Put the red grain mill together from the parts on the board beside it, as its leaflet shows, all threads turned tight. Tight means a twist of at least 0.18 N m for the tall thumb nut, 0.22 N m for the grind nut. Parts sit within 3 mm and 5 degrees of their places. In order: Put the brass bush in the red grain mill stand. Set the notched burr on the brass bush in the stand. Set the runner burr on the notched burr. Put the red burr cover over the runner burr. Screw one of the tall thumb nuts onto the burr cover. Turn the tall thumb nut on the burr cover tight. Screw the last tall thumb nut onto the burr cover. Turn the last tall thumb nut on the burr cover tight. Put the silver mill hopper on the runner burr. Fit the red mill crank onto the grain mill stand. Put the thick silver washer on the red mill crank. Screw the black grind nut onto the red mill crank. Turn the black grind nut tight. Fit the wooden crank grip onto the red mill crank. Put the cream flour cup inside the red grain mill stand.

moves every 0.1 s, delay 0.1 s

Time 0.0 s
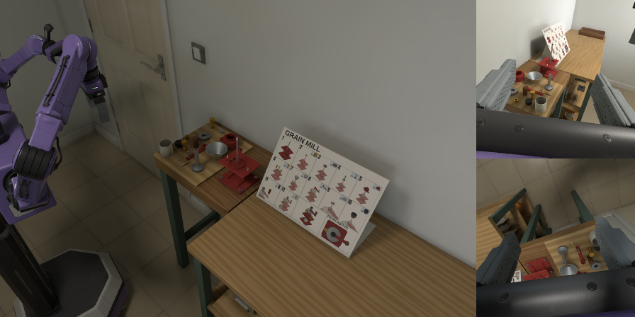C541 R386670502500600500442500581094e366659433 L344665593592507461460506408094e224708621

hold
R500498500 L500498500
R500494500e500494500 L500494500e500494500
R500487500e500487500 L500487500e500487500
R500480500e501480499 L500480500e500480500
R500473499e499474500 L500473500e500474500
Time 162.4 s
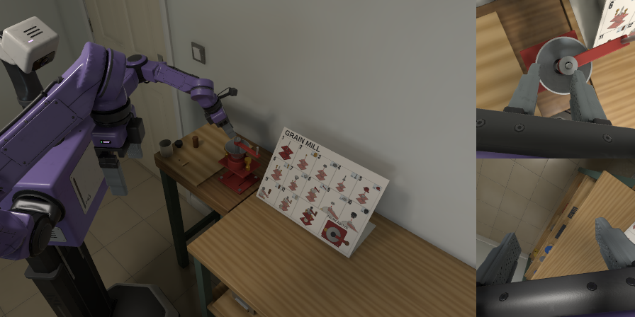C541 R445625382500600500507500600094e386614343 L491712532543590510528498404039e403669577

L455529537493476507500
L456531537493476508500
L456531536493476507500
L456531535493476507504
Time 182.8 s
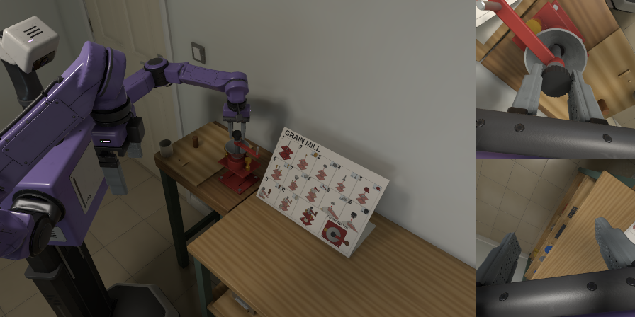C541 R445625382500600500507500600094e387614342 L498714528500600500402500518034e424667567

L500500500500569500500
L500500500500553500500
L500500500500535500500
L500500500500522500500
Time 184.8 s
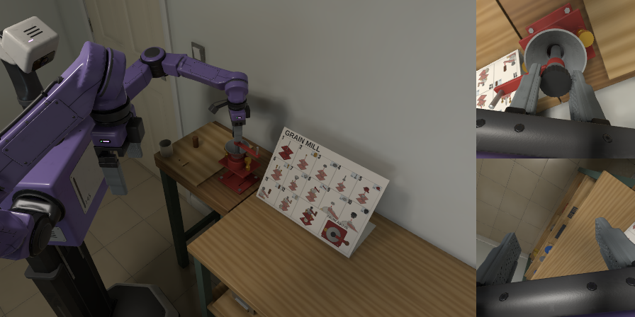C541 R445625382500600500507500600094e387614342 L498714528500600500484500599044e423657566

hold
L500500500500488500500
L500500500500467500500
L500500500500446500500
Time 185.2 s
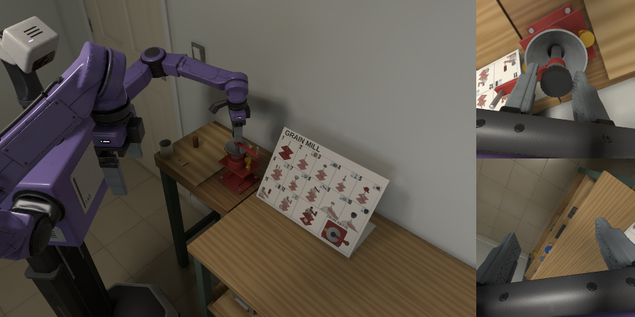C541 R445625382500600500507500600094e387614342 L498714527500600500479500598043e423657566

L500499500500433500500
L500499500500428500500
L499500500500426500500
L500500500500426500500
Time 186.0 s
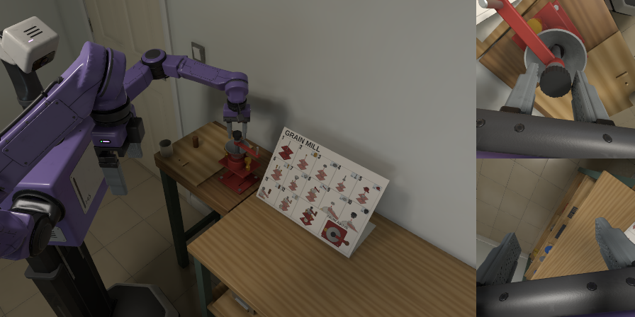C541 R445625382500600500507500600094e387614342 L498714527500600500400500494043e423659566

L500500500500426500500
L499500500500426500500
L499500500500426500500
L500500500500426500500
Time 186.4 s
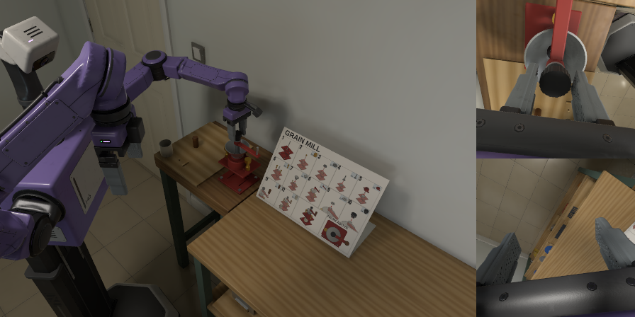C541 R445625382500600500507500600094e387614342 L498714528500600500436500423043e423660566

L500500500500426500500
L500500500500425500500e501509501
L500500500500425500500
L500500500500425500500
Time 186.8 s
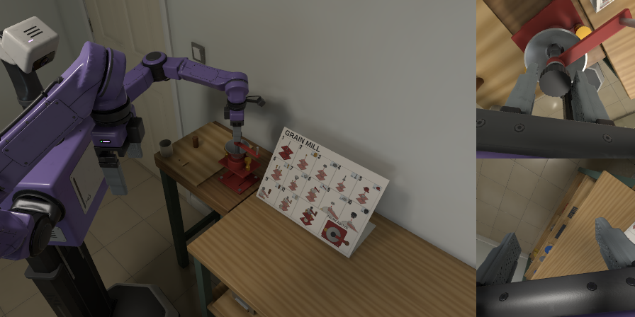C541 R445625382500600500507500600094e387614342 L498714528500600500511500401043e423662567

L500500500500426500500
L500500500500426500500
L500500500500426500500
L500500500500426500500
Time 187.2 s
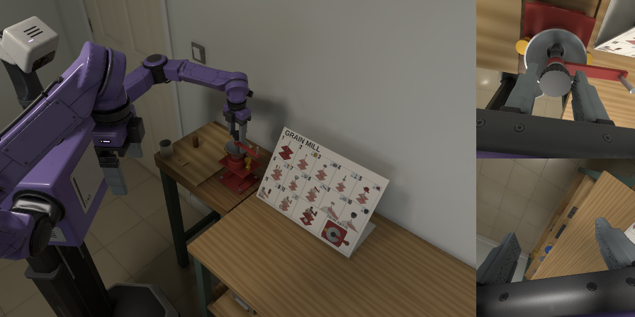C541 R445625382500600500507500600094e387614342 L498714528500600500580500440043e423664567

L500500500500426500500
L500500500500426500500
L500500500500425500500
L499500500500425500500
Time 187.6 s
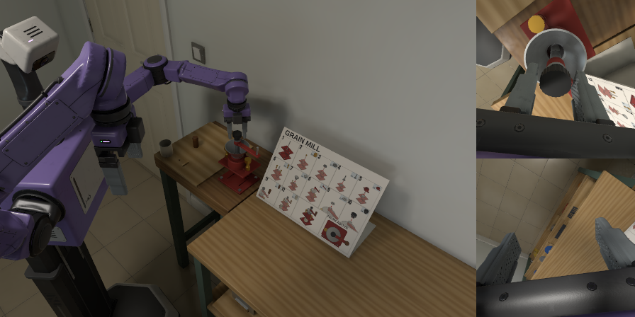C541 R445625382500600500507500600094e387614342 L498714528500600500599500517043e424665567

L499500500500425500500
L500499500500426500500e501507500
L500500500499426500500
L500500499500434500500e503517500
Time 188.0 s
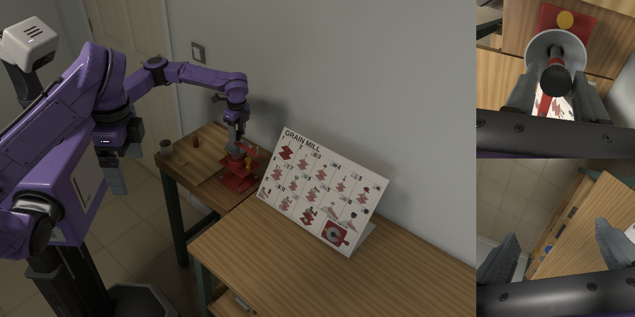C541 R445625382500600500507500600094e387614342 L497714528500600500555500583043e424667567

Re500501499 L500500499500449500500e505532497
L500500499500463500500e507544494
L500500500500471500500e508548491
L500500501499474500500e507545489
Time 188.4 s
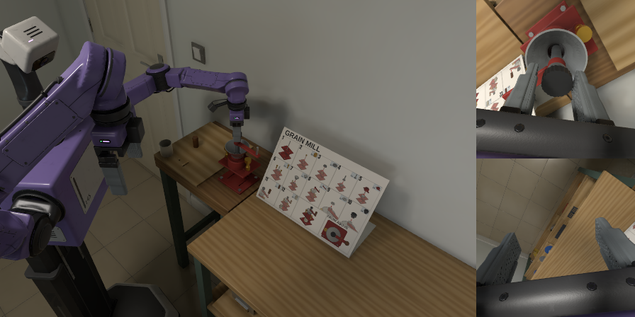C541 R445625382500600500507500600094e387614342 L498713527500600500496500600043e425675566

L500500501499475500500
L499501501499478500500
hold
L500500500500493500500
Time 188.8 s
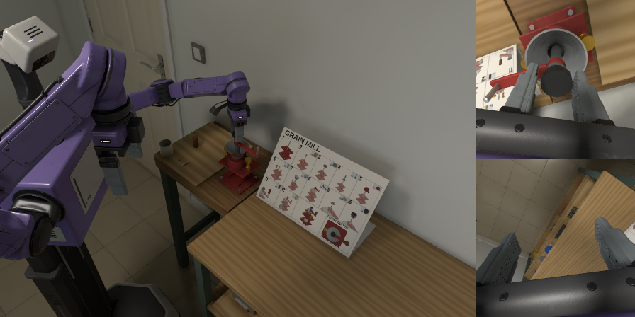C541 R445625382500600500507500600094e387614342 L498714527500600500469500595043e427687563

hold
hold
L500500500
L500500500500500500483
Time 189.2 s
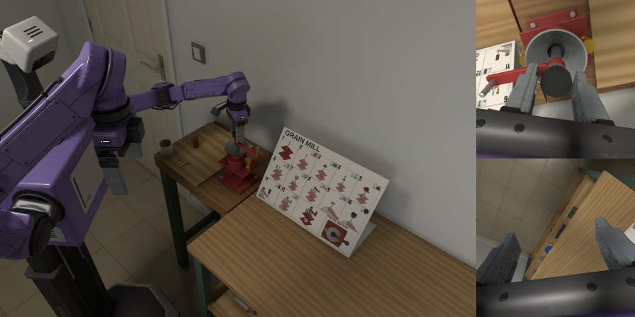C541 R445625382500600500507500600094e387614342 L498714527500600500463500593043e427689562

hold
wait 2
L499500499500501500500
L500500499500518500500
L500500499500541500500e497486506
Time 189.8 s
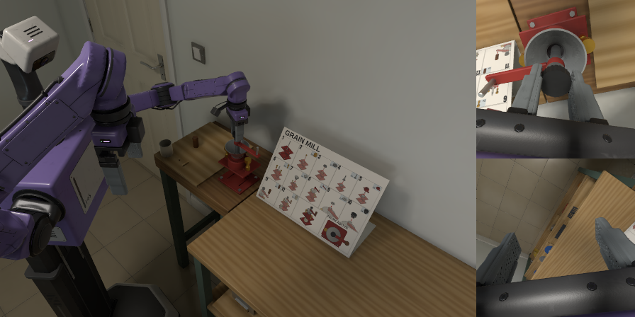C541 R445625383500600500507500600094e387614342 L498714528500600500463500593034e427689562

L500500499500560500500
L500500499500569500500e495476509
L500500499500573500500
L500500499500574500500
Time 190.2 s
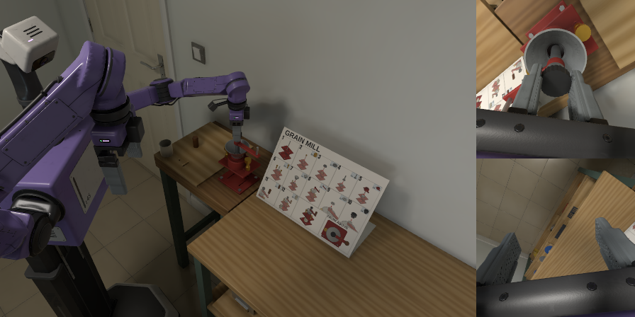C541 R445625383500600500507500600094e387614342 L498714528500600500514500599034e427684564

L500500499500574500500
L500500499500574500500
L500500499500574500500
L500500499500574499500
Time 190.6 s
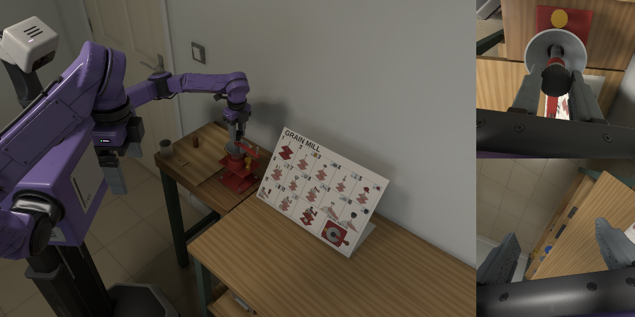C541 R445625383500600500507500600094e387614342 L498714528500600500587500550034e425678566

L500500499500574499500
L500500499500574499500
L500500499500575499500e499494501
L500500499500575499500
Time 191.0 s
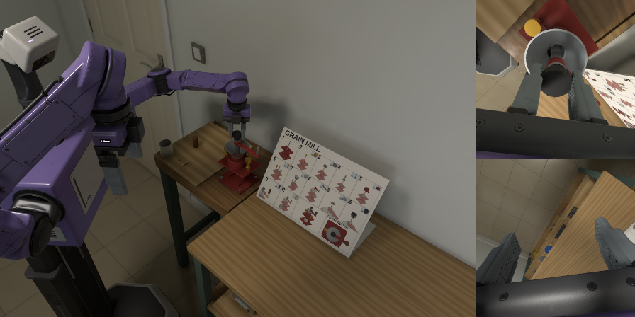C541 R445625383500600500507500600094e387614342 L498714528500600500598500481034e425675566

L500500499500575499500
L500500499500574499500
L500500499500574499500
L500500499500574499500
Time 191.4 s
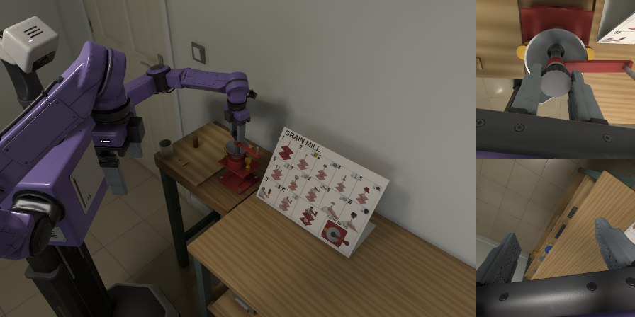C541 R445625383500600500507500600094e387614342 L498714528500600500553500415034e425673567

L500500499500575500500e499496501
L500500499500575500500
L500500499500574500500
L500500499500574500500
